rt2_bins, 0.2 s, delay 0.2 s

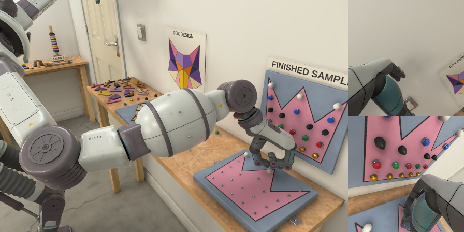R 740 -764 880, 0 1 -100, 72 -70 0, 0, tips 24 47 133, 28 66 136, 9 55 92. L 561 94 1345, 36 3 -93, -93 1 -36, 119, tips 22 14 152, 30 -130 154, 6 -130 154. Base. Camera 249 -1147 1346, 39 80 -46, 89 -45 -3

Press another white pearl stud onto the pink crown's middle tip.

0 128 128 121 127 128 128 255 128 128 127 128 125 127 128 128 126 128 128 128 128 128 128 0 128 128 128 128 128 128 128 128 128 128 128 128
